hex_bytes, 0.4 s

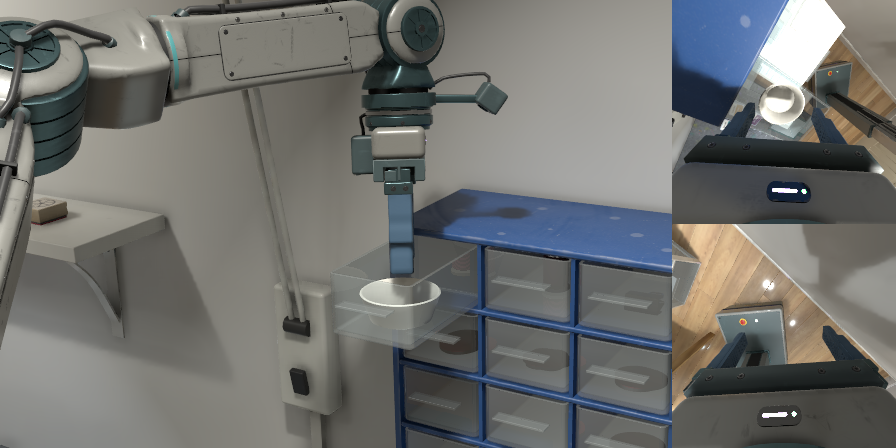R 125 818 21, 0 100 0, 19 0 -98, 110. L 48 323 969, -1 99 -17, -7 -17 -98, 82. Camera 1639, -1 29 96, 100 5 0

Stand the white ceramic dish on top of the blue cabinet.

80080080080080080000080A7EC9797E57EE7FE412
